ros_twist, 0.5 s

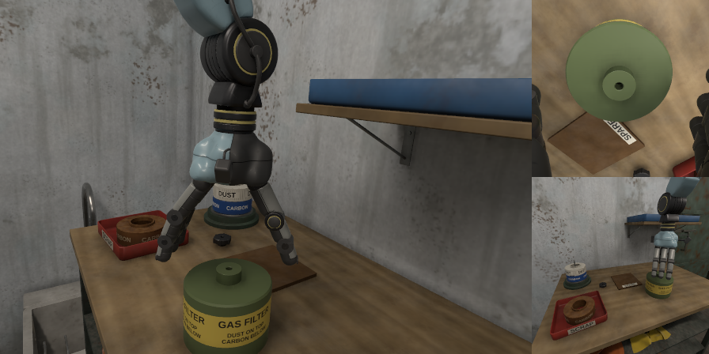R 609 -218 153, -1 0 -100, -74 67 1, 152, tips 0 -93 176, 30 91 178, 0 91 178, -30 90 178. Camera 360 -614 379, 60 76 -24, 79 -61 6

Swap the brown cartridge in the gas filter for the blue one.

twist: {linear: {x: 0.001, y: 0.000, z: -0.110}, angular: {x: 0.00, y: 0.00, z: 0.00}}
gripper: {position: 0.152}
thumb: {thumb_x: 0.000, thumb_y: 0.000, thumb_z: 0.000}
index: {index_x: 0.000, index_y: 0.000, index_z: 0.000}
middle: {middle_x: 0.000, middle_y: 0.000, middle_z: 0.000}
ring: {ring_x: 0.000, ring_y: 0.000, ring_z: 0.000}
